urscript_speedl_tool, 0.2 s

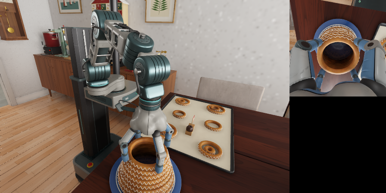R 21 351 359, 0 100 0, 90 0 43, 129, tips 0 -72 158, 75 0 157, 0 75 157, -74 0 158. Base. Camera 478, 2 41 91, 100 -4 0

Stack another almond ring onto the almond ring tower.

speedl(in_tool([0.000, -0.001, -0.030, 0.00, 0.00, 0.00]), a=5)
rq_move(50)
set_thumb([0.000, -0.020, 0.000])
set_index([0.035, -0.005, -0.005])
set_middle([0.000, 0.035, -0.005])
set_ring([-0.035, -0.005, -0.005])
set_base([0.000, 0.000, 0.00])
